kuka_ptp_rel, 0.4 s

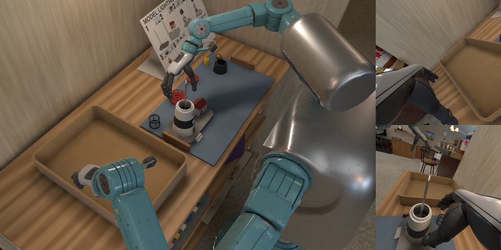R joints 107 35 -101 87 128 -51 -15, 515 -56 172, -35 21 -91, 50 86 1, 80, tips 15 -1 124, 21 94 125, 4 94 125. L joints 11 82 24 121 78 -83 28, 443 422 247, 0 0 -100, -100 0 0, 96, tips 15 12 123, 21 -106 124, 4 -106 125. Torso joints 252. Base. Camera 85 647 975, 32 -56 -77, -84 -53 4

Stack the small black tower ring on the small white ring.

R: PTP_REL {A1 7.98, A2 13.86, A3 -11.57, A4 13.60, A5 -10.53, A6 13.58, A7 21.70}
R: GRIP(77.5)
R: SET_thumb({thumb_x 0.2, thumb_y 0.3, thumb_z 0.1})
R: SET_index({index_x 0.0, index_y 0.6, index_z 0.2})
R: SET_middle({middle_x 0.0, middle_y -2.5, middle_z 0.0})
L: PTP_REL {A1 0.05, A2 0.09, A3 0.03, A4 -0.10, A5 0.12, A6 0.01, A7 -0.05}
